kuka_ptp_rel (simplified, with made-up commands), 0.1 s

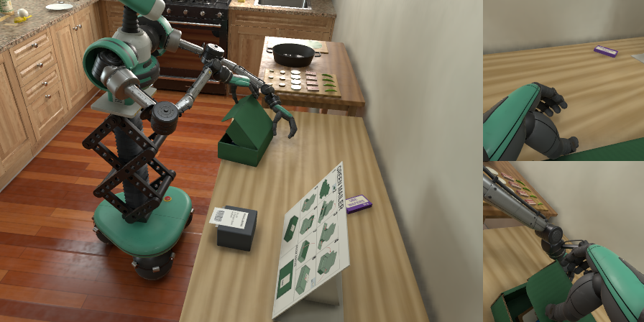R joints 67 26 -67 112 29 -71 50, 512 64 201, 26 14 -96, 84 45 29, 69, tips 16 4 125, 21 88 125, 4 88 125, -13 89 122, -27 87 110. L joints 74 21 -83 47 106 -27 17, 694 40 57, -3 -65 -76, -100 5 -1, 51, tips 15 -14 125, 21 -80 125, 4 -80 125, -13 -81 122, -28 -83 110. Torso joints 268. Base. Camera 742 -1461 935, -12 81 -57, 98 18 5

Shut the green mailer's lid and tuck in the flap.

R: PTP_REL {A1 -0.68, A2 0.01, A3 -0.34, A4 -1.40, A5 -0.62, A6 1.65, A7 -0.37}
R: GRIP(66.8)
L: PTP_REL {A1 0.00, A2 0.03, A3 -0.01, A4 0.05, A5 -0.01, A6 0.01, A7 0.03}
L: GRIP(52.0)
